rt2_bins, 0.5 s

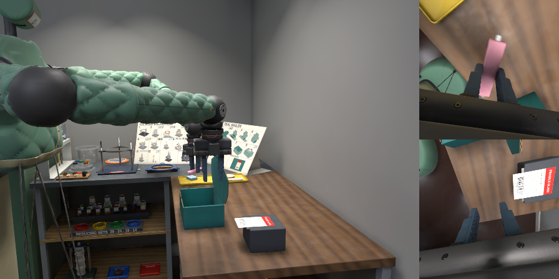R 781 -229 224, 0 0 -100, 99 16 0, 36. L 694 317 113, 0 0 -100, 81 -59 0, 23. Base. Camera 790 -1261 503, -2 99 -15, 100 1 -2

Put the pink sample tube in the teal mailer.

0 128 128 128 128 128 128 173 115 39 137 127 128 69 207 128 128 128
